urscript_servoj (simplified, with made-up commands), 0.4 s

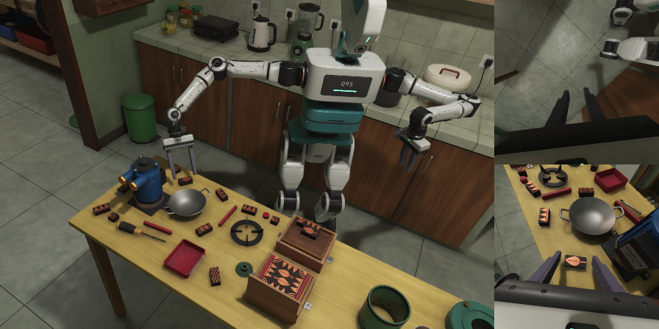R joints 90 99 -119 65 -37 52 -82, 357 -672 51, 53 23 -82, 39 -92 0, 77. L joints 84 60 -82 125 -92 103 -7, 355 276 153, -4 15 -99, -95 -31 0, 36. Torso joints 356. Base. Camera 1459 -483 1056, -76 5 -65, 1 100 7
right: servoj([1.5660, 1.7323, -2.0783, 1.1327, -0.6471, 0.9079, -1.4375])
right: rq_move(101)
left: servoj([1.4680, 1.0454, -1.4266, 2.1847, -1.6052, 1.8019, -0.1258])
left: rq_move(184)
set_torso([0.356])
set_base([0.000, 0.000, 0.0000])

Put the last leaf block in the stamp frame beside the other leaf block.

right: servoj([1.5559, 1.6912, -2.1679, 1.0996, -0.5289, 0.8620, -1.5226])
set_base([0.000, 0.000, 0.0001])
